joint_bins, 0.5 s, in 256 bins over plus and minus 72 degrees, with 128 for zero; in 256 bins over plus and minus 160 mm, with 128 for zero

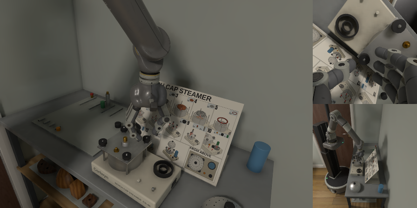R joints 21 32 18 111 -27 46 -161, 565 -59 970, 0 0 -100, -90 43 0, 35, tips 0 -30 176, 30 28 178, 0 28 178, -30 28 178. Torso joints 833. Base. Camera 282 -511 1342, 51 73 -45, 84 -54 7

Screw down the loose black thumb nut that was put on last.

125 130 125 128 130 124 141 58 128 128 128 128 128 128 128 128 128 128 128 128 128 128 128 128
